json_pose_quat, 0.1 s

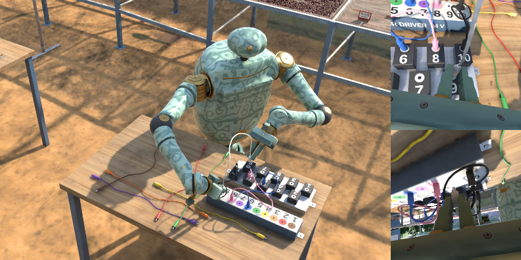R 521 -360 103, -20 74 -64, -97 -26 0, 11. L 414 -137 102, 20 -73 -65, -97 -26 0, 12. Base. Camera 1530 -1113 1341, -68 42 -61, 50 87 4
{"right": {"position": [0.521, -0.360, 0.103], "rotation": [0.254, -0.719, 0.552, 0.336], "gripper": 0.011}, "left": {"position": [0.414, -0.137, 0.102], "rotation": [0.253, 0.721, -0.553, 0.332], "gripper": 0.012}, "base": [0.000, 0.000, 0.000]}

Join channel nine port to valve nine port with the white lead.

{"right": {"position": [0.519, -0.354, 0.100], "gripper": 0.000}, "left": {"position": [0.415, -0.140, 0.099], "rotation": [0.255, 0.720, -0.552, 0.335], "gripper": 0.000}, "base": [0.000, 0.000, 0.001]}
